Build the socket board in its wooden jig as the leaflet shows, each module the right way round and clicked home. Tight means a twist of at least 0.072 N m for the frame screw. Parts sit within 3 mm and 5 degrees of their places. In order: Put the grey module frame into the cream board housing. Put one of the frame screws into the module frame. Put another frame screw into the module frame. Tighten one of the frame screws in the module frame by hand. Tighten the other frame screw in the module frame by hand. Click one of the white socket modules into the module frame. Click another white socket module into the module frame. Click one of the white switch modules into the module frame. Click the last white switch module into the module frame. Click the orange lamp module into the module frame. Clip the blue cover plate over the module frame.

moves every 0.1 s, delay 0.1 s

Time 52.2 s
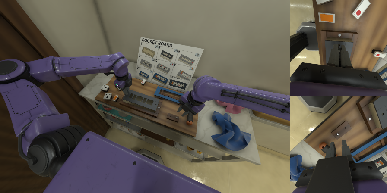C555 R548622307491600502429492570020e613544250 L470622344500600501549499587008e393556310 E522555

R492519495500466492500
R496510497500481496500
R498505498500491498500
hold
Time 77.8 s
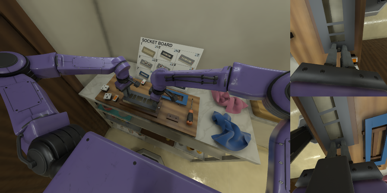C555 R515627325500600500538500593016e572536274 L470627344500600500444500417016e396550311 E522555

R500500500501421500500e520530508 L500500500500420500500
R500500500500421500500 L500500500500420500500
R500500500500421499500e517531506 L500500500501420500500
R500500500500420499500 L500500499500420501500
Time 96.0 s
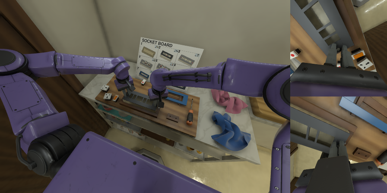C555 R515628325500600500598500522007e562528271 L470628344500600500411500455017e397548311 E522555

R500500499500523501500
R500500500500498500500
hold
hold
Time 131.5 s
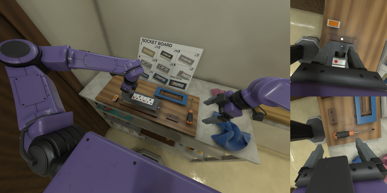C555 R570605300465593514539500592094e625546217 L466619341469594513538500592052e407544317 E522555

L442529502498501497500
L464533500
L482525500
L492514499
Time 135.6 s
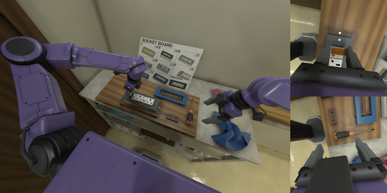C555 R570605300465593514539500592094e625546217 L475618342472595512538500592044e411544319 E522555

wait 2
L500501501500501500500
L500502501
L500504501
L500506501
L500507500
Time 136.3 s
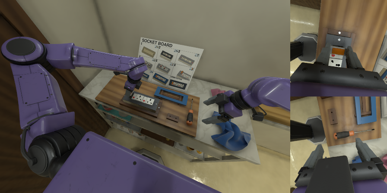C555 R570605300465593514539500592094e625546217 L475619342472595512539500592044e411544319 E522555

L500508500
L500508500
L500508500
L500508500
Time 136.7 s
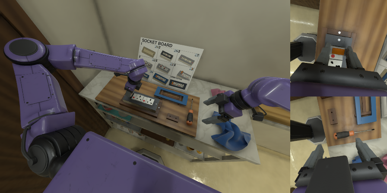C555 R570605300465593514539500592094e625546217 L475621342472595512539500592044e412545320 E522555

L500508500
L500508500
L500509500
L500510500
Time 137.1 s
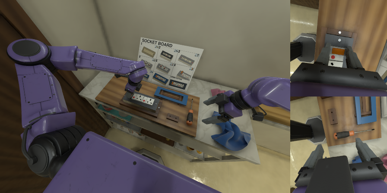C555 R570605300465593514539500592094e625546217 L475623342472595512539500592044e412546320 E522555

L500510500
L500509500
L500510500
L500511500
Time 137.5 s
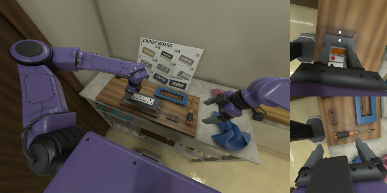C555 R570605300465593514539500592094e625546217 L476625343472595512539499592044e413547321 E522555

L500512500
L500500501500500500500
hold
hold
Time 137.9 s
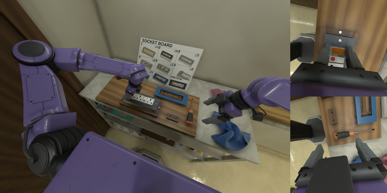C555 R570605300465593514539500592094e625546217 L476626343472595512539500592044e413547322 E522555

hold
hold
hold
L500500500500500499510
L500500500500500499508
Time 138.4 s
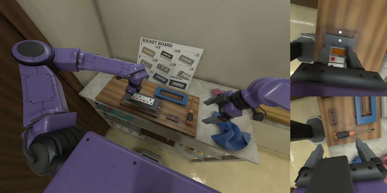C555 R570605300465593514539500592094e625546217 L475626342472595512539500592044e413547321 E522555

hold
hold
hold
R498499504 L500496500
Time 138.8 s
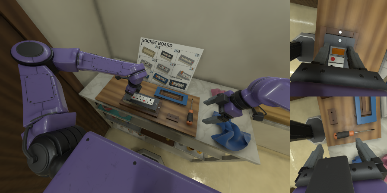C555 R570605300465593514539500592094e625546217 L475626342473596512539500592052e412547321 E522555

R494497510 L499490501
R485496526 L490475505502501498500
R475496542 L479460511505501494500
R466502558 L461454519508502489500
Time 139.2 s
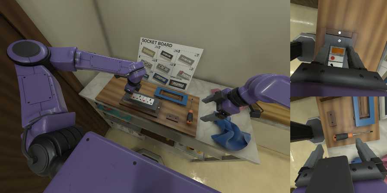C555 R568604304465593514539501592094e624544220 L474623343474596513539499592052e411546320 E522555

R459511568 L446457527512502484500
R455528573501501500500e463500581 L437471530514503482500
R454544575e460515582 L436486531514503482500
R456556573 L448498525512503485500
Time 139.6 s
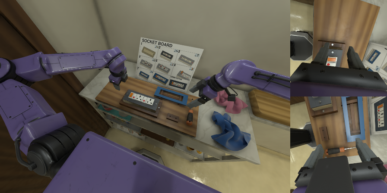C555 R557608324466593513539501592094e616539241 L459610351490596524540481590052e391552306 E522555

R459560570 L464504518509502490500
R467551557 L479505511
R476538541 L490503505503500498500
R486522524
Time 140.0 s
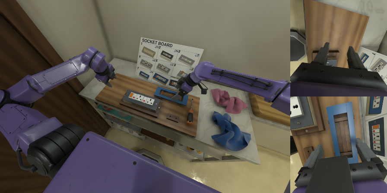C555 R544626345465593513539501592094e600549267 L447611357502594533539469587052e378573291 E522555

hold
L500500499
hold
hold
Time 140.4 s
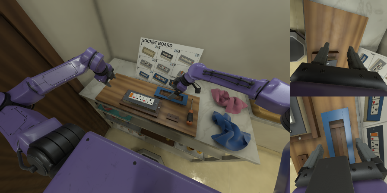C555 R543629349465593515539500592094e598551270 L447611357502594534539468587052e378574292 E522555

hold
R499503501
R499506501
R498514501
R499520502
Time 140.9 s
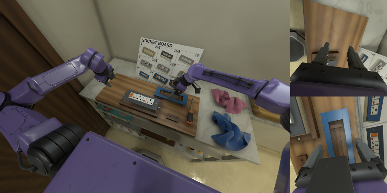C555 R542630349466593515539500592094e597552270 L447611357502594534539468587052e378574292 E522555

R499521501
R500517501
R500510500
hold
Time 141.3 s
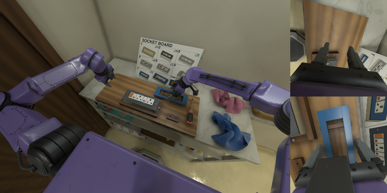C555 R542635349465593515539500592094e597554271 L447611357502594534539468587052e378574291 E522555

hold
hold
R500500500500501500479
R500500500
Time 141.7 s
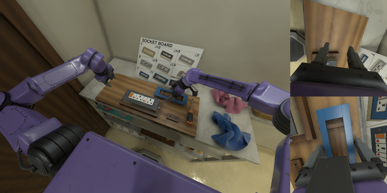C555 R542636349466593515539500592094e597555271 L447611357502594534539468587052e378574291 E522555

hold
R500500500500500500500
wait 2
R500493499
R497483499e502494497
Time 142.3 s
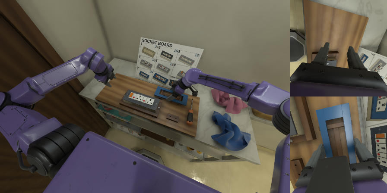C555 R542636349466593515540500592085e596555271 L447611357502594534539468587052e378574291 E522555

R485463496
R469447491
R447444485500499500500
R429453479
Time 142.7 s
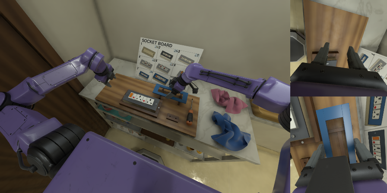C555 R537626348465593515540500592085e596551270 L447611357502594534539468587052e378574291 E522555

R416470475e462473508
R411484474500498500500
R412496475
R417503476
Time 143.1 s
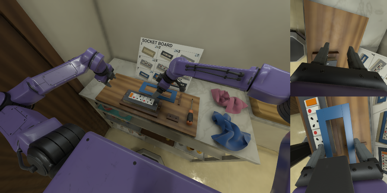C555 R513616341466593515539500592085e586541272 L447611357502594534539468587052e378574292 E522555

R435510481
R454516486
R475515492
hold
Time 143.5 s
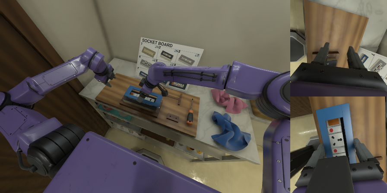C555 R492620336466593514538500592085e571539276 L447611357502594534538468587052e378574292 E522555

hold
hold
hold
hold
hold
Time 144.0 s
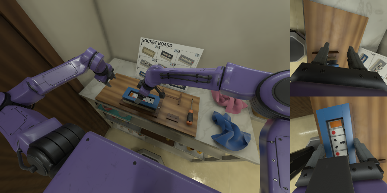C555 R491621335465593515538500592085e570539277 L447611357502594534539468587052e378574292 E522555

R500500501
R500501501
R499503501499500500500
R499505500
R500507500
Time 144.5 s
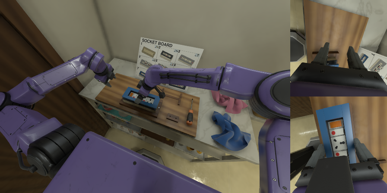C555 R491621336465593514538500592085e569539277 L447611357502594534539468587052e378574291 E522555

R500508500
R500508500
R500508500
R500508500
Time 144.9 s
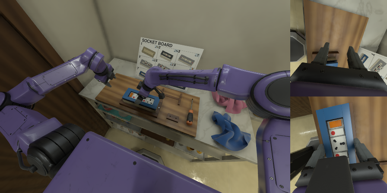C555 R491624336465593514538501592085e569541277 L447611357502594534539468587052e378574291 E522555

R501508500
R501508500
R501508499
R500508499
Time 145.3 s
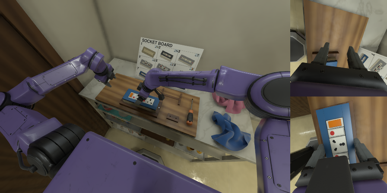C555 R491626336465593514538500592085e568542278 L447611357502594534539468587052e378574292 E522555

R500510499
R500512499e500507503
R500514499e500508503
Re501508503
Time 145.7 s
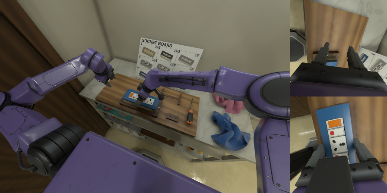C555 R491626336465593515538500592085e568542279 L447611357502594534539468586052e378574292 E522555

R501500500
hold
hold
hold
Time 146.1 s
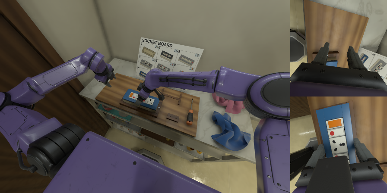C555 R491626336465593514538500592085e569542278 L447611357502594534538468587052e378574291 E522555

hold
hold
R501500499500500499510
hold
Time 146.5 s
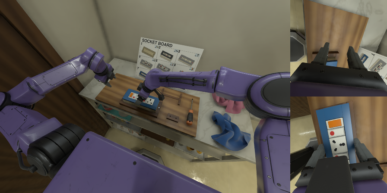C555 R491626336465593514538500592087e569542278 L447611357502594534538468587052e378574292 E522555

hold
hold
R500497499
R500490500
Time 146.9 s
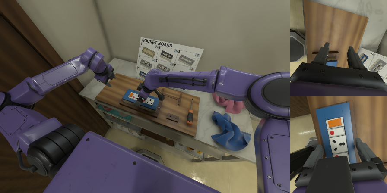C555 R491626336466593514538500592094e569542278 L447611357502594534539468587052e378574292 E522555

R505477498500500499500
R518459494502500497500
R535449487504501494500
R555454479506501490500
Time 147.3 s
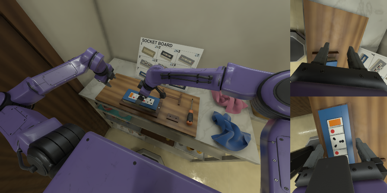C555 R495617334468593516539498592094e572535274 L447611357502594534538468587052e378574291 E522555

R571467473508502487500
R581483470509502486500
R585492469509503485500e536465448
R584498470509503485500e534471448
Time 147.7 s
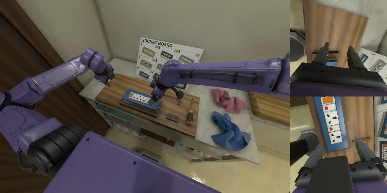C555 R514609328479595524539486591094e579524264 L447611357502594534539468587052e378574292 E522555

R575501472508503486500
R558504478506502489500
R538505485
R520504492
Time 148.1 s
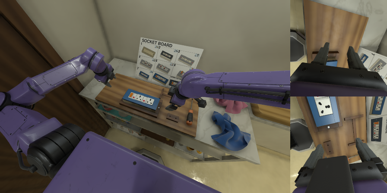C555 R536609319493594533539472588094e589516247 L447611357502594534539468587052e378574292 E522555

hold
R503502499500500499500
hold
hold
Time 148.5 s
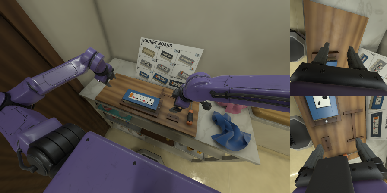C555 R539610318494594533539472588094e590516246 L447611357502594534538468587052e378574291 E522555

hold
hold
hold
hold
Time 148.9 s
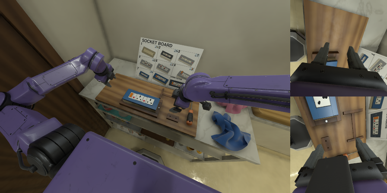C555 R539610318494594533539471588094e590515246 L447611357502594534539468587052e378574291 E522555

hold
hold
hold
hold
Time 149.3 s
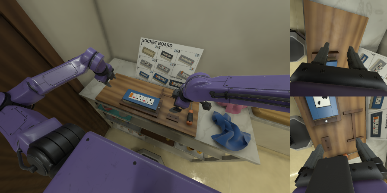C555 R539610318494594533539471588094e590515246 L447611357502594534539468587052e378574291 E522555

done
